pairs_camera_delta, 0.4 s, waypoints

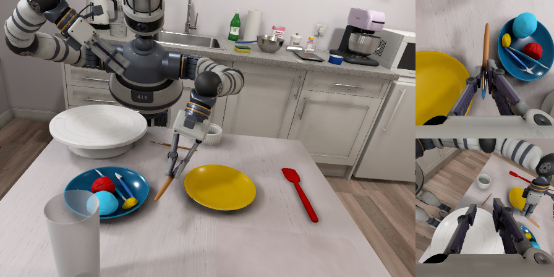R -252 -209 833, 64 56 52, 45 27 -85, 34. L -83 80 741, -37 93 0, -93 -37 3, 10. Camera 1297, 13 -87 -47

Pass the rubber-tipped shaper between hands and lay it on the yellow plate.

R: position x=+37 y=+11 z=+9 rotation rx=-0.6 ry=+0.9 rz=+0.6 | L: position x=+1 y=-105 z=+75 rotation rx=-10.0 ry=+22.6 rz=+6.7 grip=-3
